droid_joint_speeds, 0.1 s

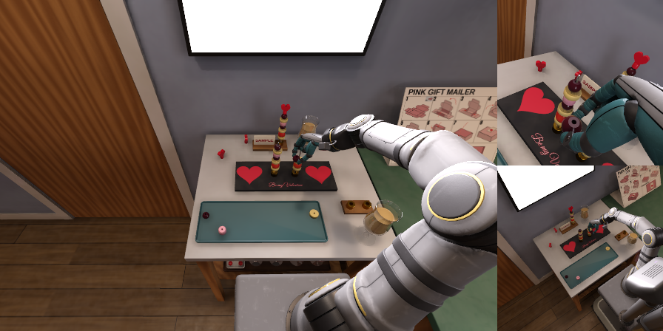R joints 66 24 55 109 31 41 -48, 485 0 182, -14 40 -91, 94 33 0, 9, tips 13 24 104, 13 55 105, 6 37 54. Torso joints 548. Base. Head -1 50. Camera 17 157 697, 65 -1 -76, -1 -100 0

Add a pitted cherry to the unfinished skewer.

[-0.40, 0.07, -0.34, -0.51, -0.23, -0.05, 0.67, 1.00, 0.000, 0.000, 0.000, 0.000, 0.000, 0.000, 0.000, 0.000, 0.000, 0.000, 0.000, 0.000, 0.00, 0.00, 0.00]
